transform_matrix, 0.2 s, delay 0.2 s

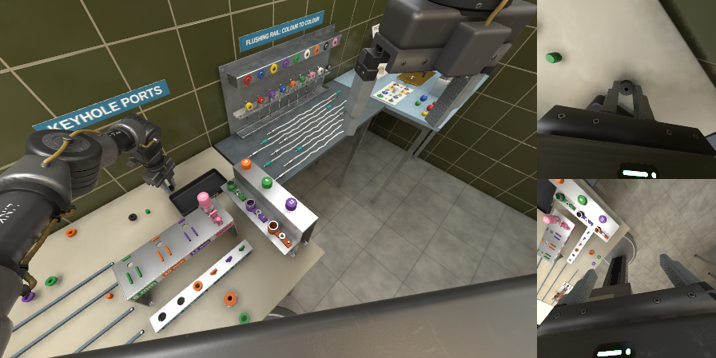R 327 -206 523, 0 0 -100, 0 -100 0, 110. L 656 304 23, 0 0 -100, 90 -44 0, 24. Base. Camera 125 -11 691, 61 -9 -79, -14 -99 0
right matrix: 1.000 0.000 0.002 0.327 0.000 -1.000 0.003 -0.206 0.002 -0.003 -1.000 0.523; gripper: 0.110
left matrix: 0.436 0.900 -0.003 0.656 0.900 -0.436 0.004 0.304 0.002 -0.005 -1.000 0.023; gripper: 0.024
base: 0.000 0.000 0.000

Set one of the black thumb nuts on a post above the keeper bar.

left matrix: 0.420 0.908 -0.002 0.652 0.908 -0.420 0.000 0.306 -0.001 -0.002 -1.000 0.089; gripper: 0.019
